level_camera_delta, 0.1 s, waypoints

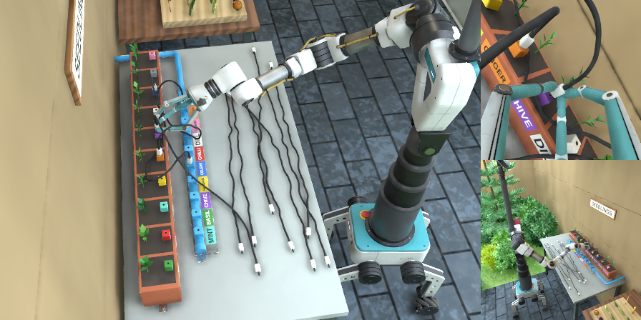R -271 1342 1206, -83 39 -39, -53 -37 76, 8, tips 0 -12 198, -3 9 195, -8 6 197. Base. Camera 2294, 0 78 62, 100 0 0

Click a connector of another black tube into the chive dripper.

R500506501500500499546t500540480i468471474m545473470 B500500500
